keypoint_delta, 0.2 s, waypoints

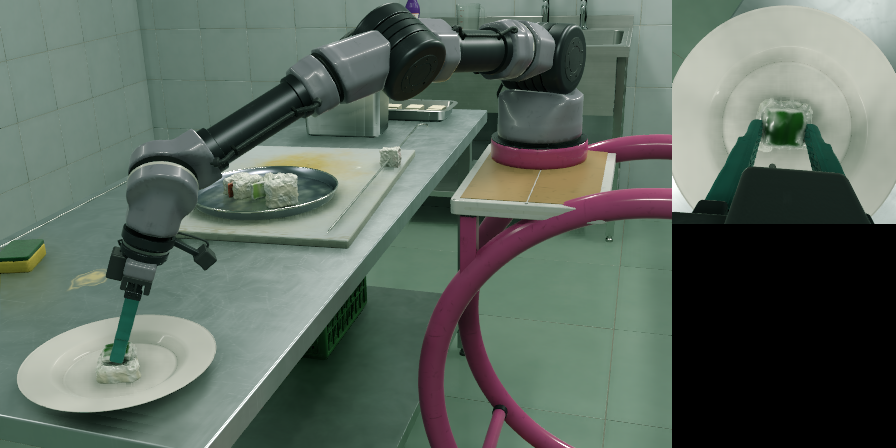R -325 527 1001, -35 94 -5, -14 0 99, 43. Camera 1436, -2 34 94, 100 5 0

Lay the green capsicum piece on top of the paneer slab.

R501504500497500505499500496
